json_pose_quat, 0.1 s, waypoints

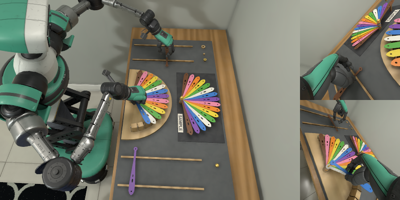R 469 -56 913, -1 -1 -100, 84 54 -1, 7, tips 15 34 125, 24 56 126, 7 57 125, -10 41 61, -22 40 55. L 599 274 889, 0 -1 -100, -95 30 0, 20, tips 15 -29 125, 23 -64 125, 7 -65 126, -10 -41 66, -22 -39 59. Base. Camera 557 -574 1768, -3 52 -85, 100 4 -1
{"right": {"position": [0.469, -0.056, 0.913], "rotation": [0.001, -0.480, -0.877, 0.005], "gripper": 0.007, "thumb": [0.015, 0.034, 0.125], "index": [0.024, 0.056, 0.126], "middle": [0.007, 0.057, 0.125], "ring": [-0.010, 0.041, 0.061], "little": [-0.022, 0.040, 0.055]}, "left": {"position": [0.599, 0.274, 0.889], "rotation": [0.000, 0.592, -0.806, 0.003], "gripper": 0.020, "thumb": [0.015, -0.029, 0.125], "index": [0.023, -0.064, 0.125], "middle": [0.007, -0.065, 0.126], "ring": [-0.010, -0.041, 0.066], "little": [-0.022, -0.039, 0.059]}, "base": [0.000, 0.000, 0.000]}

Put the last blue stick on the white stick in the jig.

{"right": {"rotation": [0.002, -0.482, -0.876, 0.003], "gripper": 0.000, "thumb": [0.014, 0.041, 0.123], "index": [0.023, 0.052, 0.125], "middle": [0.006, 0.054, 0.125], "little": [-0.021, 0.039, 0.056]}, "left": {"position": [0.612, 0.307, 0.861], "rotation": [-0.002, 0.674, -0.738, 0.004], "ring": [-0.010, -0.040, 0.065], "little": [-0.021, -0.039, 0.059]}}
